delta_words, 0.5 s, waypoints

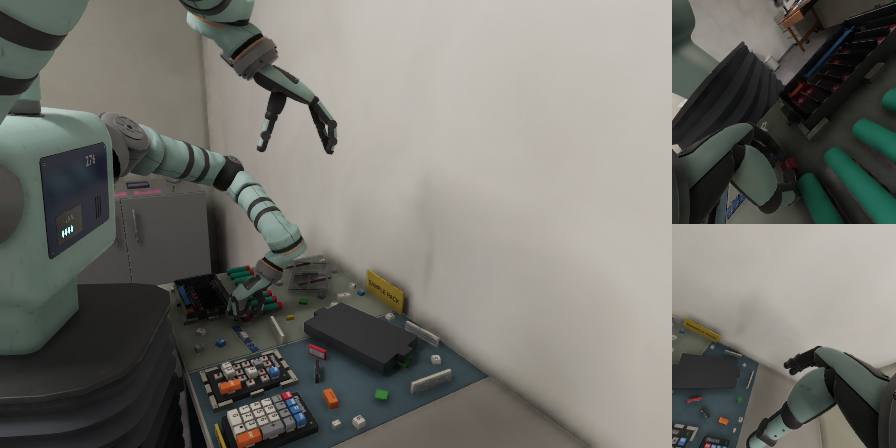R -59 72 614, 0 100 0, 99 0 12, 81, tips 13 -10 103, 18 89 104, 3 90 105. L -194 494 818, 0 100 0, 86 0 50, 5, tips 15 -26 90, 15 -50 91, 6 -36 58. Base. Camera 1297, 1 30 95, 100 -2 0

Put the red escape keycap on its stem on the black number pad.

R right 0 tipaway 0 L right 1 up 30 near 2 cw 1 close 5t500497499i500504499m500499496 B500500500
